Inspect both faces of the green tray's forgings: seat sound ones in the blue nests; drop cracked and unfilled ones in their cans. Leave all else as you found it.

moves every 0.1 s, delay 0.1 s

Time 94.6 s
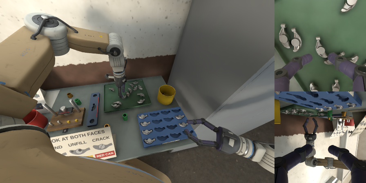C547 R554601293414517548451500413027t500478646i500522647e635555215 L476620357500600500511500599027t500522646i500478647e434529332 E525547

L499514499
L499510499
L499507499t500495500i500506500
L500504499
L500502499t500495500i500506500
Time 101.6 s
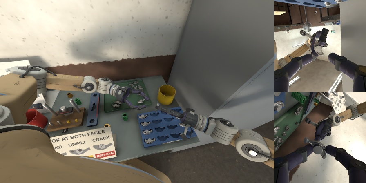C547 R526595311411511544467418454019t500481646i500517647e623565239 L507596323591512459541500591029t500523646i500478646e400558320 E525547

R512506494500497475500 L483506524483493535500
R512508494500497473500 L485507524483490536500
R511508494499495471500t500507498i500491497 L486507524484487537500
R511508494498494471500t500505498i500493497 L487508523485485536500
R510508495498492470500t500506498i500492497 L487508523486483535500
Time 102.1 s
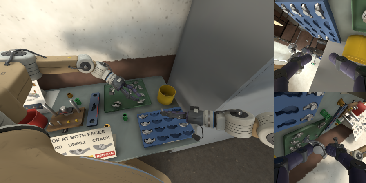C547 R532600308423551538437440451019t500481646i500517647e625547243 L499602336577553466508546589030t500523646i500477646e402546323 E525547

R510509496497491470500 L488508523488480535500e527475514
R509510496496491471500t500507498i500490497 L489509522490478533500e530477513
R509510496495491471500t500508497i500489496 L489509522492475533500e534478513
R509510496495489472500t500509496i500487495 L490510522494473532500
R508511496494488473500t500510496i500485494 L490511521496472531500
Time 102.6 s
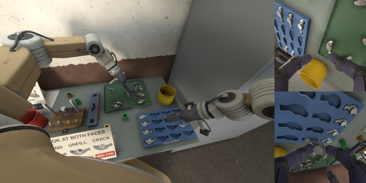C547 R538608306454585523423474441019t500481646i500517646e611527257 L492608348548585479445548568030t500524646i500477646e416535329 E525547

R507512496493488473500t500509497i500487495e448474528 L491512522499470530500
R507512496492489475500t500510497i500485494e444479525 L491512521502470528500
R506511496492489478500t500508497i500487495 L492513519504471526500e548489504
R505511496493490481500t500507498i500488496 L493513516505473522500e549490500
R505510497494492485500t500504499i500493498 L496512513505479517500e541494499
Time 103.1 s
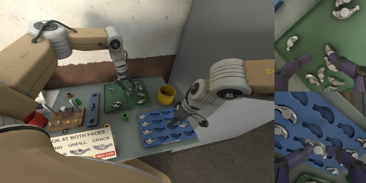C547 R543614304490599505431496428019t500481646i500517646e586518268 L486615360510599495405511528030t500524646i500477646e437529332 E525547

R503509497495495489500 L497511508505485511500
R501504498498498494500 L499506503503493505500
Rt500505498
hold
hold
